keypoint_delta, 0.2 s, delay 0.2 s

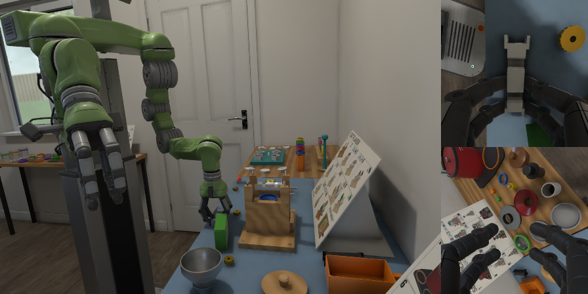R -184 141 386, 31 81 -50, -42 59 69, 38, tips 18 -27 147, 18 27 146, -18 27 146, -18 -27 146. L -49 448 877, 1 100 0, 98 -1 -22, 13, tips 19 15 144, 18 -14 144, -18 -17 145, -18 18 145. Base. Camera 466, -2 21 98, 100 8 0

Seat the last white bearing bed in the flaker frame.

R500500500502497497498503503i500500500m500500500r500500500 L501431503485500521509499514t500478488i500531482m500536479r500464480 B500500500
